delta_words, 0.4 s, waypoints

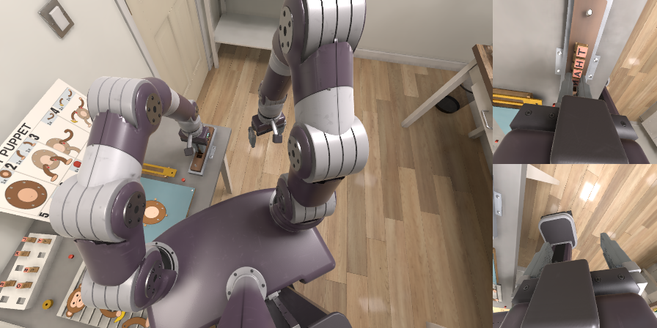R 69 637 395, 0 100 0, 92 0 40, 94. L -180 712 395, 0 100 -1, 98 0 -21, 13. Base. Camera 762, 0 91 42, 100 0 0

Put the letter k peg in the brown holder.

R right 0 tipaway 0 L right 0 tipaway 0 open 23 B500500500
